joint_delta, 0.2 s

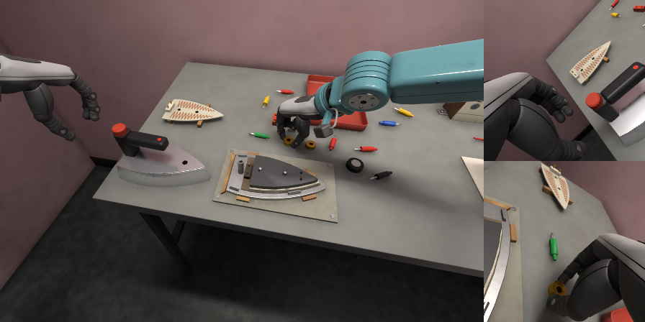R joints 124 44 -123 107 72 -35 41, 585 -160 815, 0 0 -100, 83 55 0, 10, tips 15 30 124, 15 65 125, 7 44 63. L joints 101 63 -68 118 75 -76 34, 546 244 937, 0 0 -100, -94 35 0, 38, tips 15 -20 125, 24 -73 126, 7 -74 126. Torso joints 159. Base. Camera 212 -8 1205, 63 -7 -77, -10 -99 0

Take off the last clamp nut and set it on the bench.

R500500500500500500500502t500499500i500501500m500500500 Lt500500500i500500500m501500500 B500500500
